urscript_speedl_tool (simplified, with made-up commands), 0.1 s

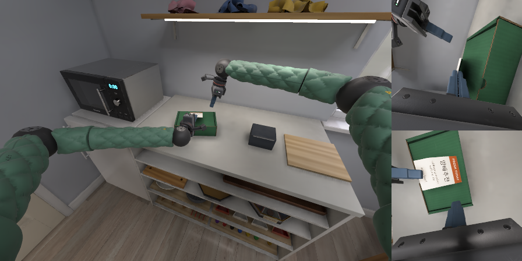R 93 407 749, -22 98 1, 4 0 100, 0. L -5 441 672, 30 14 95, 0 99 -14, 0. Base. Head 0 38. Camera 553, 0 62 78, 100 0 0

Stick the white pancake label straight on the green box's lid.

right: speedl(in_tool([0.199, 0.014, 0.089, 0.00, -0.56, -0.01]), a=5)
right: rq_move(255)
left: speedl(in_tool([-0.009, 0.054, -0.015, 0.00, 0.00, 0.00]), a=5)
left: rq_move(255)
set_base([0.000, 0.000, 0.00])
set_head([0.00, 0.00])
